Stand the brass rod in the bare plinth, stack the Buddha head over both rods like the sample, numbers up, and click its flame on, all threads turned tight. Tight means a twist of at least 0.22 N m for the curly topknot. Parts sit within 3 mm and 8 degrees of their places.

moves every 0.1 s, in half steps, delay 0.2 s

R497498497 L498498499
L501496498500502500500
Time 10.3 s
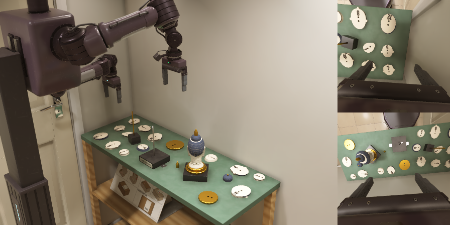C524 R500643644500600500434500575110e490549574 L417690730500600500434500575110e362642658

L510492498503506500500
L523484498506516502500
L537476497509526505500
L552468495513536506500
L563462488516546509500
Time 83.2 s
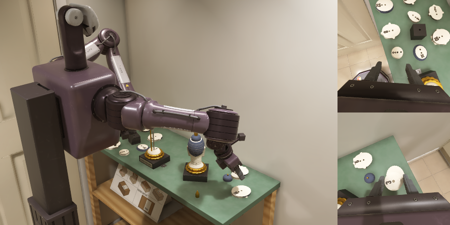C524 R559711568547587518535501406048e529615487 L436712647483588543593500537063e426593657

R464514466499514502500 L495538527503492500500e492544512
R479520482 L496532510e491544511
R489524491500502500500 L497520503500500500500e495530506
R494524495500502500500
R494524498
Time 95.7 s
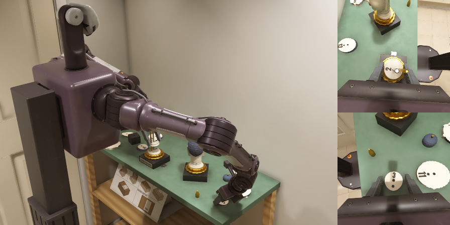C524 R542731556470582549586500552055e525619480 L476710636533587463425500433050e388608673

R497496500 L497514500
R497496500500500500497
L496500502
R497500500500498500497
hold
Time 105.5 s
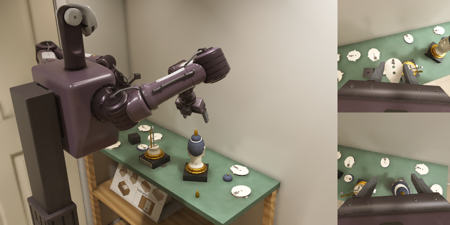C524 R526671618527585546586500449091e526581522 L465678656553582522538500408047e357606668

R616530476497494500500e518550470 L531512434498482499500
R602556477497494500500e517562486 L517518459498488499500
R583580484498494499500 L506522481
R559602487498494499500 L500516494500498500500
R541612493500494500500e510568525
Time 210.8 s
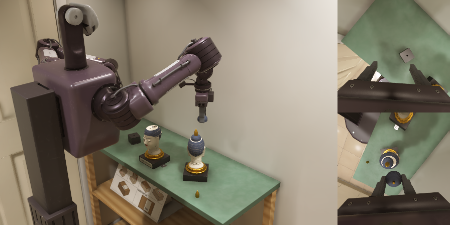C524 R525667610500600500515500599040e520576538 L429699684507596527597499476085e355606667

R395530554502456501500 L487516515504510498500
R392528554502456501500
R392528554502458501500
R397526551502460501500 L500498497501500498500
R418524540500468500500
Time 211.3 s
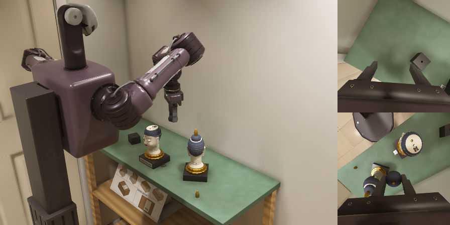C524 R494675627500600500470501596040e509578557 L421707693513594531592500460085e343612661

R439524527500476500500
R467526514502486501500
R488526505503494500500
R497516500
hold
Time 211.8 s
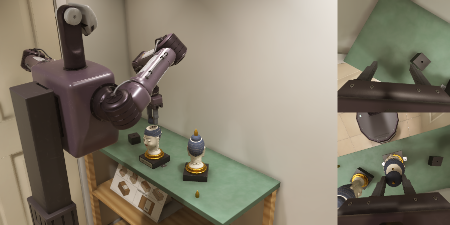C524 R474682637500600499446501584040e497582571 L421707693514594531592500460085e343612661

R498498496500500500500
hold
hold
hold
R504498495 L503496497
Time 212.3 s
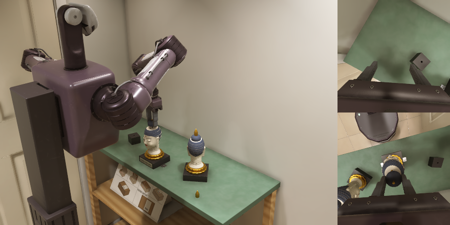C524 R474684638500600500445500584040e496583571 L421707693514594531592500460085e343612661

hold
R502500494
L501498496
R500498497
hold
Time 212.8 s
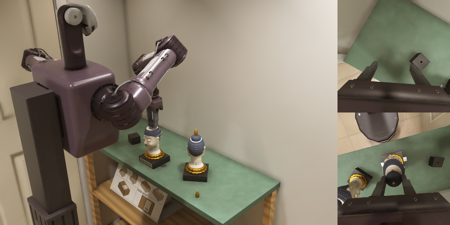C524 R474685637500600500445500584040e497583571 L421707693514594531592500460085e343612661

R500500497
R500506497
R500510497
R500510497
R500508497500518500500
R500506497500560500500
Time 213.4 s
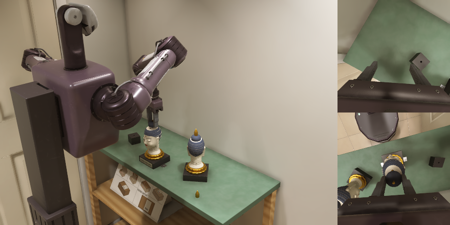C524 R474686637500600500445500584040e496584572 L421707693514594531592500460085e343612661

R501500498502592501500
R501500498502604501500
R501500498500604500500
R501500498501606498500
R501500498501606498500e506522502
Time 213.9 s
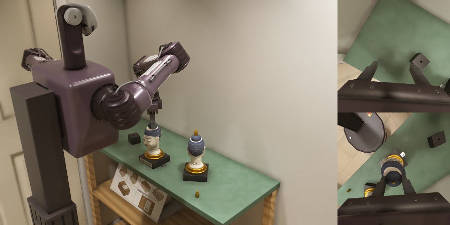C524 R474687637500600499501501600040e499590572 L421707693514594531592500460085e344612661

R501500498500604500500e500512503
R501500498501604498500e497504503
R500500500501606498500e497504503
R502500501500604500500e499504502
R503500500501604498500e495500503
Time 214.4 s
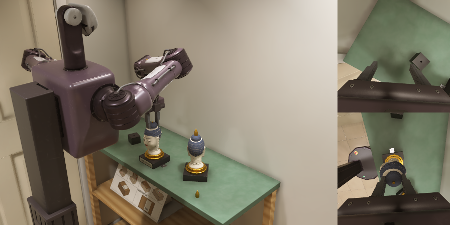C524 R474687637500600500584500554040e502594572 L421707693514594531592500460085e343612661

R503500500501606498500e497504503
R503500500501606498500e499502502
R503500500501604498500e493498505
R503500500501604498500e493500505
R503500500501606498500e493498505
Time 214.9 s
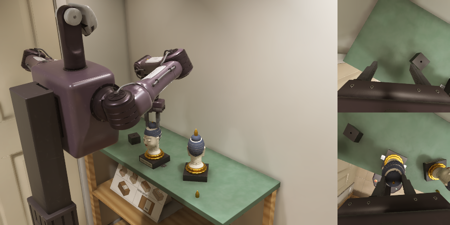C524 R474687637499600500591500459040e502594572 L421707693514594531592500460085e344612661

R503500500500606500500e492498506
R504500498498604499500e492500506
R504500498498604499500e493500505
R504498498498606499500e496506505
R504498498498606499500e493500505
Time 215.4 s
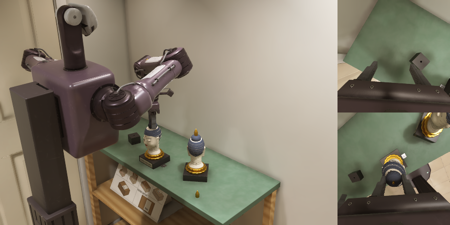C524 R474687637499600500516500401040e502594572 L421707693514594531592500460085e344612661

R504498498498606499500e493500505
R504498498498604499500e497506503
R504498498500604500500e496504505
R503498497500604500500e497504503
R503498497500606500500e493498505
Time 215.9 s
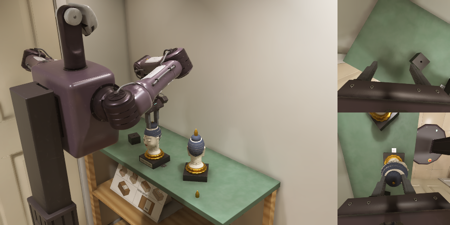C524 R474687637500600500426500432040e502594572 L421707693514594531592500460085e344612661

R503498497500606500500
R503498497500604500500e496506505
R503498497500604500500e497506503
R503498497500584500500
R503498497500542500500
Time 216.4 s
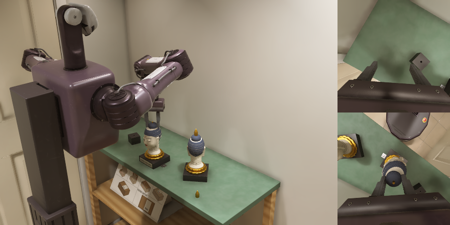C524 R474687637500600500403500525040e502595572 L421707693514594531592500460085e343612661

hold
hold
R503498497500500500510
hold
hold
hold
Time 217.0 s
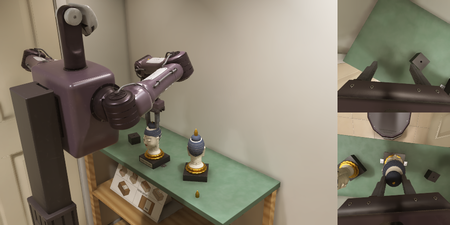C524 R474687637500600500420500560040e503597572 L421707693514594531592500460085e343612661

hold
hold
R495498496500494500500
R497498497500456500500
R500500497500412500500e487476502
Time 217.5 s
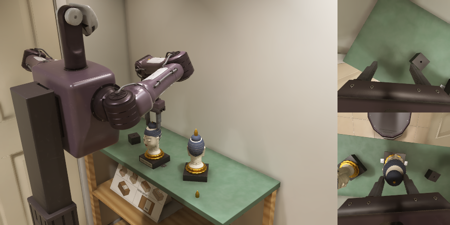C524 R475687637500600500420500559050e503597572 L421707693514594531592500460085e343612661

R500498497500392500500
R498498496500386500500e479464503
R498498496502386501500
R501498496500388500500
R501498496500386500500
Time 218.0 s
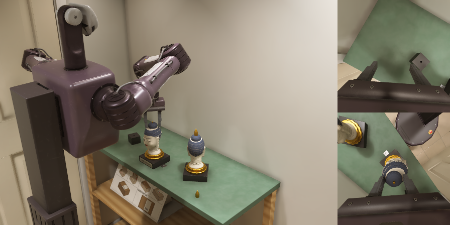C524 R474687637500600500403500476050e500590572 L421707693514594531592500460085e343612661

R500498497500386500500e473468503
R500498497500386500500e479478503
R500498497500388500500e492496503
R500500497502386501500e496500502
R500500497502386501500e495500503
